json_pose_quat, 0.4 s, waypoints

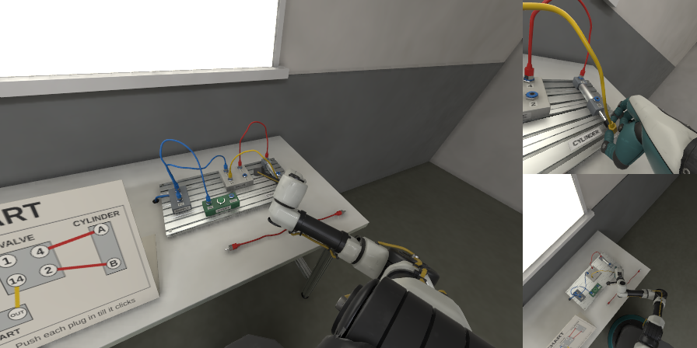R 433 -495 52, 31 -15 -94, 36 -89 26, 1, tips 18 35 105, 19 59 108, 7 44 66, -10 40 59, -21 40 53. Base. Head -41 36. Camera 111 -62 565, 55 -53 -65, -65 -76 7
{"arm": {"position": [0.433, -0.495, 0.052], "rotation": [0.106, 0.963, 0.204, 0.138], "gripper": 0.001, "thumb": [0.018, 0.035, 0.105], "index": [0.019, 0.059, 0.108], "middle": [0.007, 0.044, 0.066], "ring": [-0.010, 0.040, 0.059], "little": [-0.021, 0.040, 0.053]}, "base": [0.000, 0.000, 0.000], "head": [-0.715, 0.620]}

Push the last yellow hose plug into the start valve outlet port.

{"arm": {"position": [0.469, -0.436, 0.069], "rotation": [0.002, 0.931, 0.285, 0.229], "gripper": 0.000, "thumb": [0.020, 0.050, 0.097], "index": [0.022, 0.043, 0.097], "middle": [0.007, 0.045, 0.063], "ring": [-0.010, 0.041, 0.058], "little": [-0.021, 0.042, 0.051]}, "head": [-0.714, 0.620]}
